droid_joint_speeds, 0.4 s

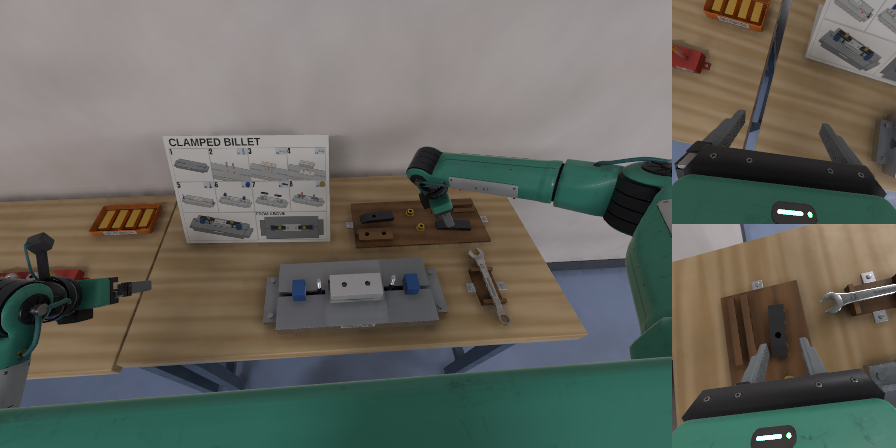R joints 76 40 -101 86 -119 94 144, 618 -355 925, -3 -51 -86, -100 5 0, 46. L joints -19 34 24 137 -142 91 13, 410 430 1003, 51 3 -86, 6 -100 0, 110. Torso joints 759. Base. Head -4 52. Camera 130 -5 1543, 61 -4 -79, -7 -100 0

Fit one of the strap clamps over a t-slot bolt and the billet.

[-0.08, -0.02, 0.01, -0.24, 0.01, -0.10, -0.01, 0.58, 0.00, 0.00, 0.00, 0.00, 0.00, 0.00, 0.00, 0.00, 0.000, 0.000, 0.000, 0.000, 0.00, 0.00]
